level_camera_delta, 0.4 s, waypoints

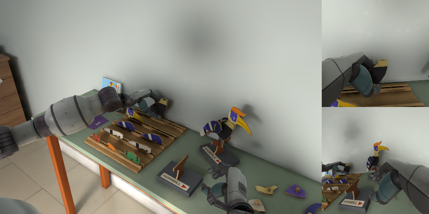R 164 609 574, -44 62 65, 63 -31 72, 36, tips 22 30 153, 34 86 154, 9 87 154. L -10 625 1023, 63 77 8, -36 38 -85, 33, tips 21 -31 153, 33 -85 154, 9 -85 154. Base. Camera 697, 1 51 86, 100 -1 0

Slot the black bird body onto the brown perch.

R500499500500500500501t500500501i500499500m500500500 L500500500500500501473t504471494m500500500 B499500500
